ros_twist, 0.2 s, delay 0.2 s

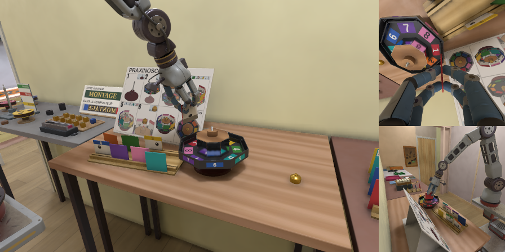R 797 -207 180, 40 -12 -91, 28 96 0, 0, tips 19 -7 146, 18 7 146, -18 8 146, -18 -6 146. Base. Camera 228 -565 380, 79 49 -37, 51 -86 -5

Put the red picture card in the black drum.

twist: {linear: {x: 0.003, y: -0.001, z: -0.083}, angular: {x: 0.08, y: 0.08, z: 0.00}}
gripper: {position: 0.000}
thumb: {thumb_x: 0.000, thumb_y: 0.000, thumb_z: 0.000}
index: {index_x: 0.000, index_y: 0.000, index_z: 0.000}
middle: {middle_x: 0.000, middle_y: 0.000, middle_z: 0.000}
ring: {ring_x: 0.000, ring_y: 0.000, ring_z: 0.000}
cmd_vel: {linear: {x: 0.000, y: 0.000}, angular: {z: 0.00}}
